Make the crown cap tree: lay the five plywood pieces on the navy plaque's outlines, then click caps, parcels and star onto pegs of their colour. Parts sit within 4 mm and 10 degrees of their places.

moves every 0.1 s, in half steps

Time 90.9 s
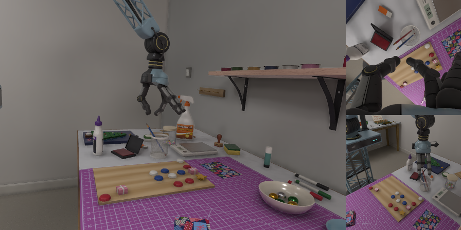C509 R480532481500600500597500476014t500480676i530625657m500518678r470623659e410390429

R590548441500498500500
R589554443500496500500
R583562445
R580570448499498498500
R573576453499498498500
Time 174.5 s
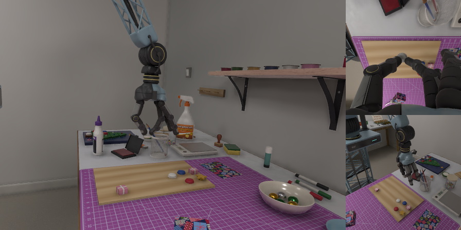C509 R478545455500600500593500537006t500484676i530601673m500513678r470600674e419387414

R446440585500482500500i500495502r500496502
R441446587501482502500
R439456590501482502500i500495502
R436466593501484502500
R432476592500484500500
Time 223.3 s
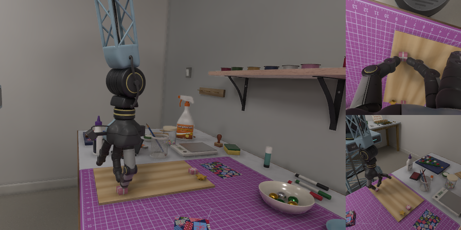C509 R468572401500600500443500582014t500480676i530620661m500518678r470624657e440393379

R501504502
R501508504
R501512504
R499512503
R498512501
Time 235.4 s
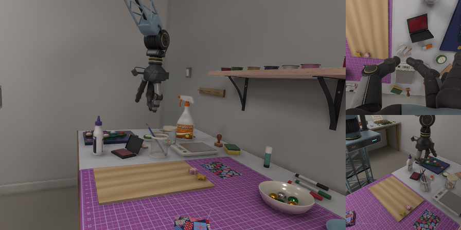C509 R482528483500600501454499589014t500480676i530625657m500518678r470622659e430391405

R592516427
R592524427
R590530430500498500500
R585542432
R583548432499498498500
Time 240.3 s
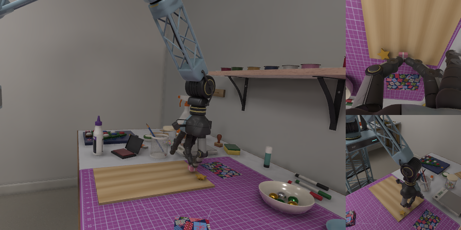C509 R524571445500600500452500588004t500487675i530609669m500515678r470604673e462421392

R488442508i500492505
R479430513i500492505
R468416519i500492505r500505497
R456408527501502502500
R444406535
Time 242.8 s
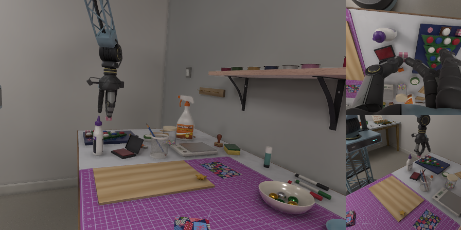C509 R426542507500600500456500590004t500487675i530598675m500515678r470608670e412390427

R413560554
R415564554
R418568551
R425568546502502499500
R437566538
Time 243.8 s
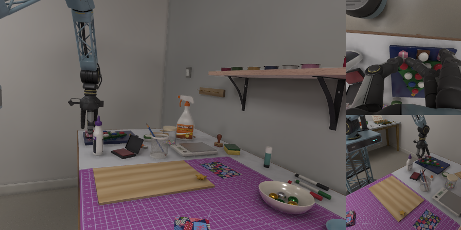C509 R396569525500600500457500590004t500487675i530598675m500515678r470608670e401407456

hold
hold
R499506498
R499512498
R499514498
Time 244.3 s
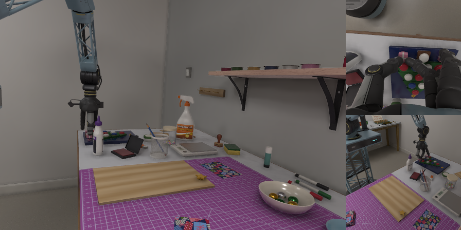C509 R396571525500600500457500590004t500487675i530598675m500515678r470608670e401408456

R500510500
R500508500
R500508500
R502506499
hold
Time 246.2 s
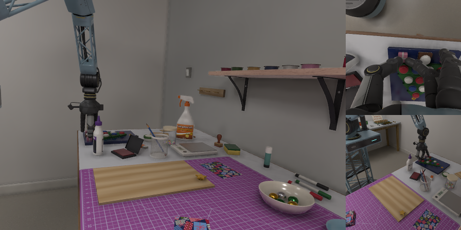C509 R396574525501600500457500590004t500487675i530598675m500514677r470608670e401410459

R502516499t500502499i500512492m500494498r500505496
R502508499t500494501i500520487m500503501r500513490
R501500497t500491501i500520487m500507501
R503490497t500489502i500517487m500508502r500513490
R504478494t500489502i500510492r500507495
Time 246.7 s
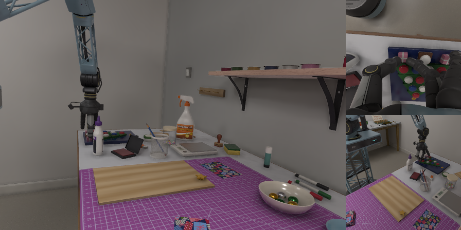C509 R396573525500600500457500590014t500481675i530619662m500519678r470618663e401410458

R510460492t500495501m500502501r500505496
R518448485500498500500t500499500r500505496
R534436476498496501500t500501500
R549428465499494503500
R565422455501490502500
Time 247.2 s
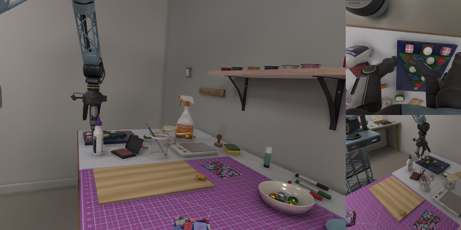C509 R402560520500600500455500589021t500476676i530625657m500521679r470623658e405401447

R575424448500488500500r500502498
R580428444498488501500
R584436441498488501500e535464417
R589442437498488501500
R590446436500488500500
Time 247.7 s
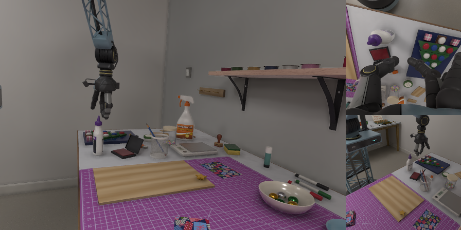C509 R423542506500600500446500584021t500477676i530625657m500521679r470623659e413390426

R591452438500490500500
R592458436498490501500
R594464433498488501500
R597468432498488501500
R597474432500488500500
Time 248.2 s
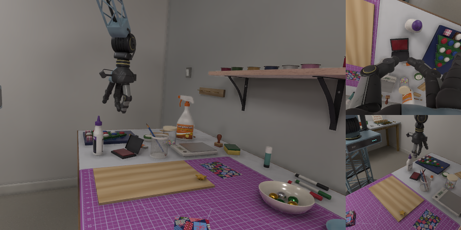C509 R444532492500600500438500579021t500477676i530625657m500521679r470623659e418385409

R599478431500488500500
R599486431500488500500
R601492430500488500500
R599500429499488498500
R599504429499488498500
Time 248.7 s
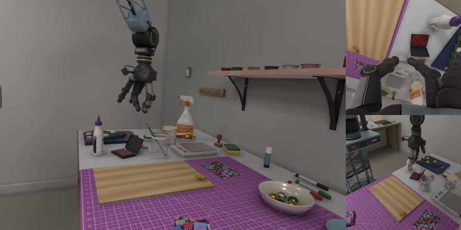C509 R471528473500600501429499571021t500477676i530625657m500521679r470623659e426386396

R599512429499488498500
R599520431500490500500
R597528432500488500500
R594536433500488500500
R592544434499488498500
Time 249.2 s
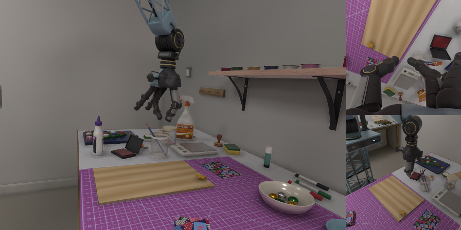C509 R493533457499600501423499563021t500477676i530625657m500521679r470623659e438393386

R590552436499488498500
R587562439499488498500
R582570443499488498500
R575580448499488498500
R566584453499488498500
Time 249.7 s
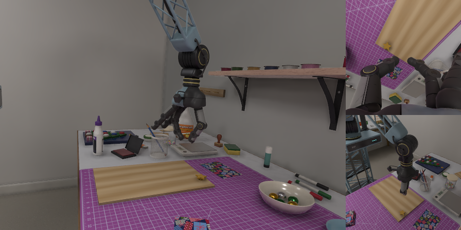C509 R517549441499600500416499554020t500477676i530625657m500521679r470623659e453407379

R558588458499490498500
R549586465501490497500
R536576475
R526562483499496498500
R516542491499498498500
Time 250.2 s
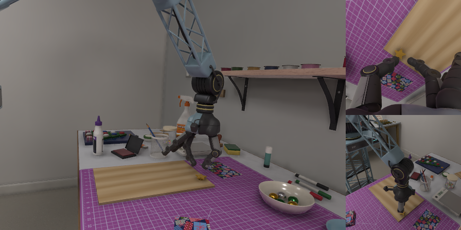C509 R529569433499600500412500548020t500477676i530625657m500521679r470623659e465422377

R507526496
R501512497
hold
hold
hold
hold
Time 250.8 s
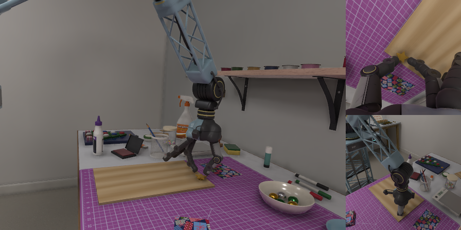C509 R530573432500600500412500548020t500477676i530625657m500521679r470623659e466424377

R501502502
R501506502
R501510502
R500512500
R500512500
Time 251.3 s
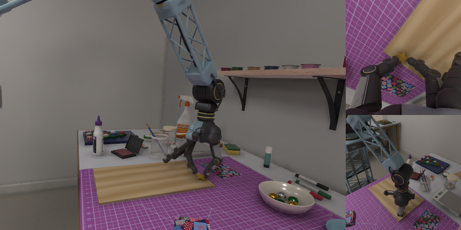C509 R530575432500600500412500548020t500477676i530625657m500521679r470623659e467426378

R500512500
R498512501
R500500500
R500498500
hold
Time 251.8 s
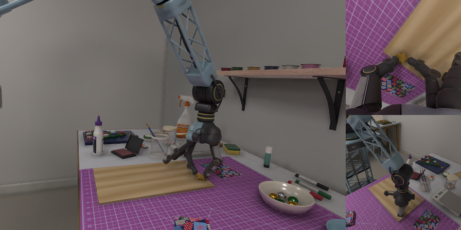C509 R530575433500600500412500548021t500477676i530625657m500521679r470623659e467426378

hold
hold
Rt500501500
Rt500503500m500496500r500502498
Rt500506500m500494500
hold
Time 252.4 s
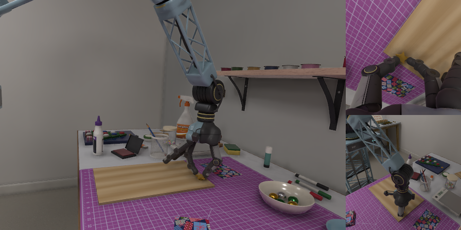C509 R530575433500600500412500548015t500480676i530625657m500518679r470622659e467426378

Rt500505500m500494500
Rt500502499i500499501m500495498
Rt500505498i500496503m500490496r500500499
Rt500508496i500493506m500486494r500496503
Ri500493506m500486494r500493506
R500500500i500492506r500493505
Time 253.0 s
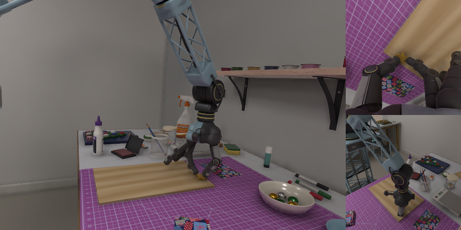C509 R530575433500600500412500548015t500480676i530619661m500518679r470615665e467426378

R498492501i500492506r500495504
R499482503i500492506r500496503
R499468509i500492505r500494504
R497458518i500492505r500496502
R494448527500502500500i500492505r500498501
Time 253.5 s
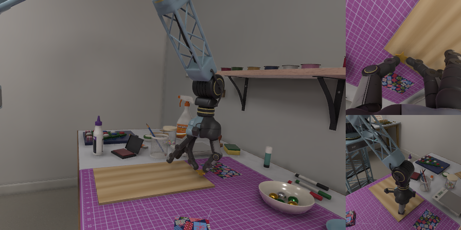C509 R530570434500600500412500548015t500479676i530607670m500517679r470607671e465423378

R488440540500506500500i500492505r500498501
R485430556500512500500i500493504r500495503
R477428569501516502500
R470430582501518502500
R464436588500518500500
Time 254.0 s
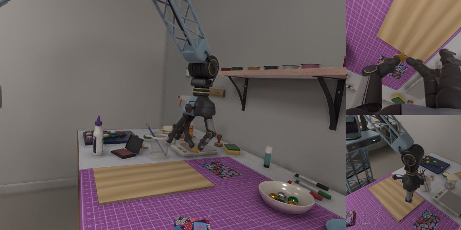C509 R525553448500600500417500556015t500479676i530599675m500517679r470602673e458414385

R460444595500518500500i500498500r500498501
R454452597498518501500
R451462599498520501500i500498501
R447468602500520500500i500498501r500499500
R446474602500518500500
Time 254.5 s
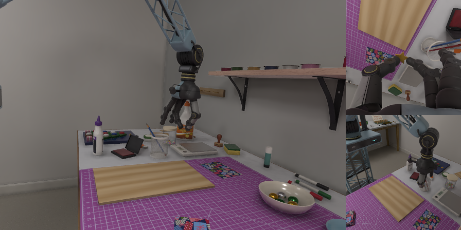C509 R513542473500600500428500569015t500479676i530597676m500517679r470600674e450408400

R445480601500518500500r500499500
R440488600501518502500r500497501
R439492601502518499500
R438498599500518500500r500496502
R435504597500518500500
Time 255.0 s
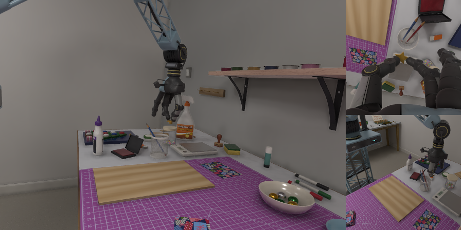C509 R498539498500600500440500580015t500479676i530595676m500517679r470597675e444409416

R434508598500520500500
R435510595502520499500
R432514594502518499500
R432522594500518500500
R429526591500518500500
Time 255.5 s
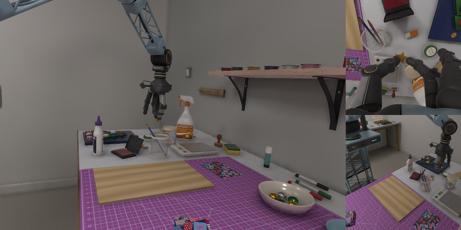C509 R481542522500600500454500589015t500479676i530595676m500517679r470595677e437413433

R431528590500518500500
R430530589502518499500
R430534587502518499500
R428540583502520499500
R428544581500520500500
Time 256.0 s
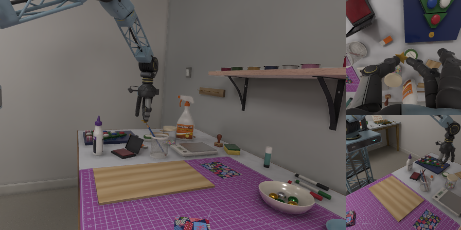C509 R463550544500600500470500595015t500479676i530595676m500517679r470595677e428422450

R427548579500518500500e466550564
R430550576502518499500e468552561
R436552568502516499500e468550555
R443552557502514499500e468548551
R453550543502510499500e475542540
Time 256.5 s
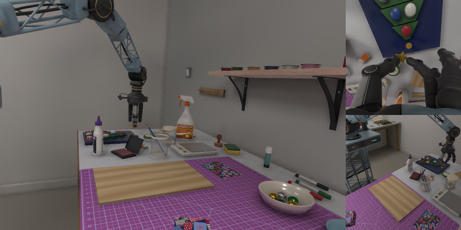C509 R447563561499600500484500599015t500479676i530595676m500517679r470595677e420435465

R467540528e487534530
R482526516502502499500
R492518507
R497508503
hold
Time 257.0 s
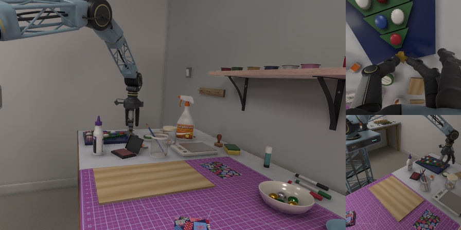C509 R442570566500600500487500599015t500479676i530595676m500517679r470595677e418441470

R500498500500500500500
hold
hold
R501502497500508500500
R504506494500516500500
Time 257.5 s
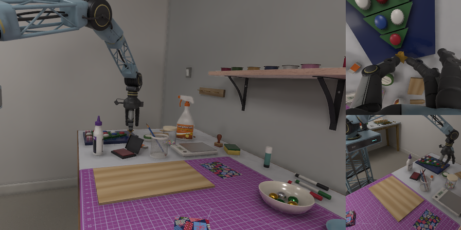C509 R442570566500600500489500599015t500479676i530595676m500517679r470595677e417441470

R503508495500516500500
R501506497
R500506500
R500508500
R500508500
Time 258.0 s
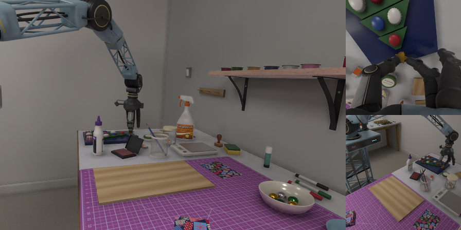C509 R442572565500600500496500600015t500479676i530595676m500517679r470595677e417441470

R500508500
R502506499
hold
hold
hold
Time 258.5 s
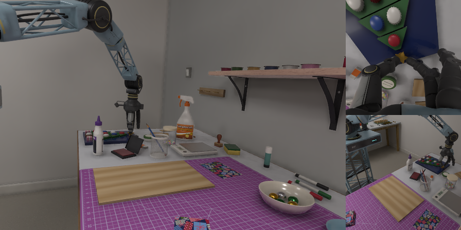C509 R442573565500600500496500600015t500479676i530595676m500517679r470595677e417442471

hold
hold
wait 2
R501506497t500511496m500484493
R501512497t500513495m500481492
R502518499
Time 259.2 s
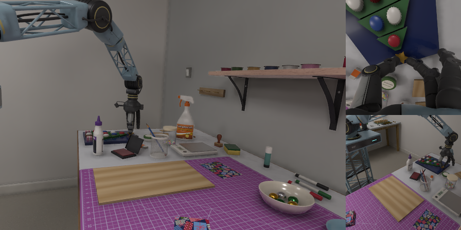C509 R442574565500600500496500600015t500479676i530595676m500517679r470595677e417443471

R502522499
R502528499
R502534499
hold
R503534497
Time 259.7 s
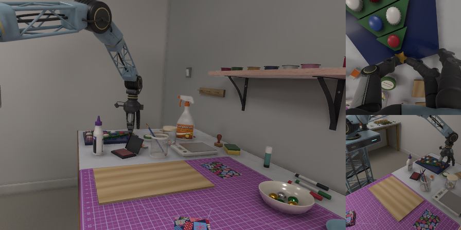C509 R442574566500600500496500600015t500478676i530595676m500517678r470595677e417444471

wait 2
R503524497t500512496i500502499m500484493r500503498
R503514497t500503498i500514493m500495497r500514492
R503506497t500493500i500517491m500508500r500520489
R501498497t500489500i500521487m500513500r500522487
R502490499t500488501i500515489m500514501r500517488
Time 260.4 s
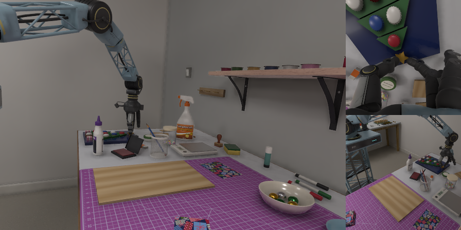C509 R442574565500600500496500600023t500476675i530611668m500522678r470614666e417443471

R500480500t500489501i500512491m500509500r500508493
R499462498t500496500i500509493m500503500r500505496
R498444494t500499500r500504496
R498428488t500501500
R494424481
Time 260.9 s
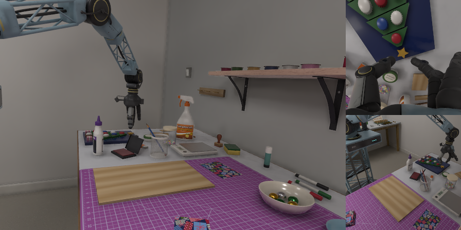C509 R442565565500600501496499600040t500467676i530624658m500530678r470623659e417435468

R491424472
R487426462
R486430452
R487436447
R485446448
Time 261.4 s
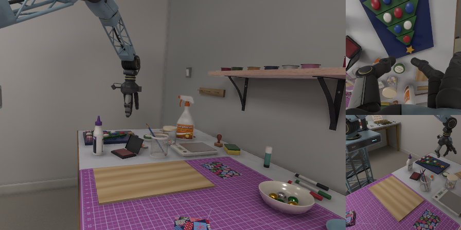C509 R440547556500600501495499600039t500468676i530623658m500530678r470624657e414418458

R486456452
R487472462
R493482473
R497492486
hold
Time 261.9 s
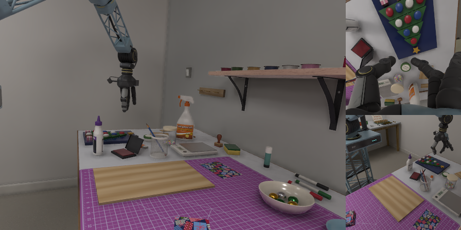C509 R437539546500600501495499600039t500468676i530623658m500530678r470624657e412408451

hold
hold
hold
hold
hold
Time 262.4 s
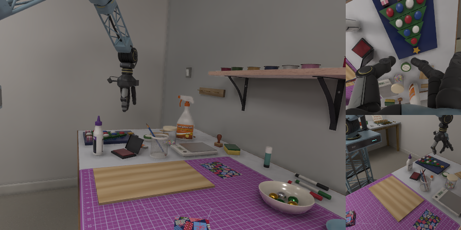C509 R437539546500600500496500600039t500468676i530623658m500530678r470624657e412409451

hold
hold
hold
hold
hold
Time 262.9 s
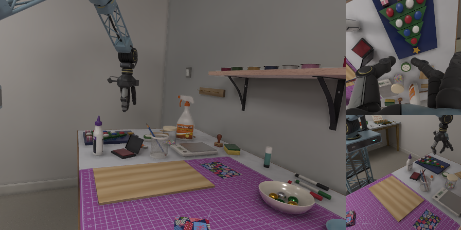C509 R437539546500600500496500600039t500468676i530623658m500530678r470624657e412409451

done
